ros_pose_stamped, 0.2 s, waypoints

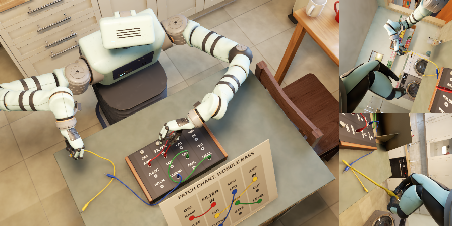R 438 -369 222, 18 -50 -85, 97 23 7, 0, tips 15 29 90, 16 46 92, 5 38 53. L 557 -71 236, 24 -59 -77, 32 80 -51, 12, tips 13 -22 105, 13 -57 105, 5 -36 63. Base. Camera 988 -278 1414, -40 21 -89, 49 87 -2
right_pose: {position: {x: 0.4385, y: -0.3694, z: 0.2223}, orientation: {x: 0.602, y: 0.750, z: -0.143, w: 0.234}}
right_gripper: {position: 0.0003}
right_thumb: {thumb_x: 0.0146, thumb_y: 0.0289, thumb_z: 0.0905}
right_index: {index_x: 0.0156, index_y: 0.0459, index_z: 0.0918}
right_middle: {middle_x: 0.0055, middle_y: 0.0377, middle_z: 0.0531}
left_pose: {position: {x: 0.5569, y: -0.0706, z: 0.2357}, orientation: {x: 0.120, y: 0.933, z: -0.296, w: 0.165}}
left_gripper: {position: 0.0120}
left_thumb: {thumb_x: 0.0129, thumb_y: -0.0218, thumb_z: 0.1047}
left_index: {index_x: 0.0128, index_y: -0.0566, index_z: 0.1051}
left_middle: {middle_x: 0.0055, middle_y: -0.0362, middle_z: 0.0626}
base: {forward: 0.0000, left: 0.0000, turn_left: 0.000}

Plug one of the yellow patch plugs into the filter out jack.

right_pose: {position: {x: 0.4444, y: -0.3573, z: 0.2280}, orientation: {x: 0.631, y: 0.746, z: -0.076, w: 0.201}}
right_gripper: {position: 0.0002}
right_thumb: {thumb_x: 0.0150, thumb_y: 0.0347, thumb_z: 0.0877}
right_index: {index_x: 0.0167, index_y: 0.0403, index_z: 0.0884}
right_middle: {middle_x: 0.0055, middle_y: 0.0375, middle_z: 0.0533}
left_pose: {position: {x: 0.5569, y: -0.0707, z: 0.2356}, orientation: {x: 0.120, y: 0.933, z: -0.296, w: 0.165}}
left_gripper: {position: 0.0119}
left_thumb: {thumb_x: 0.0126, thumb_y: -0.0213, thumb_z: 0.1039}
left_index: {index_x: 0.0127, index_y: -0.0564, index_z: 0.1051}
left_middle: {middle_x: 0.0054, middle_y: -0.0363, middle_z: 0.0627}
base: {forward: 0.0000, left: -0.0001, turn_left: 0.000}
